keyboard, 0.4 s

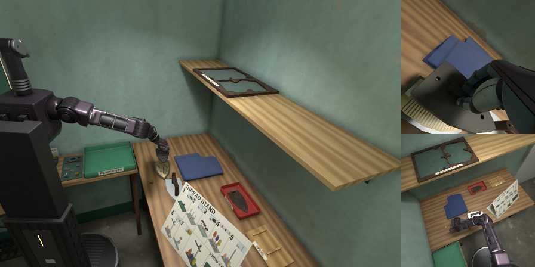R -186 886 1211, -4 100 0, 96 3 28, 9, tips 14 31 105, 18 52 105, 4 52 102, -8 34 56, -18 33 50. Base. Camera 1048, 4 51 86, 100 -8 0

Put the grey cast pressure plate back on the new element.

> f9 x9
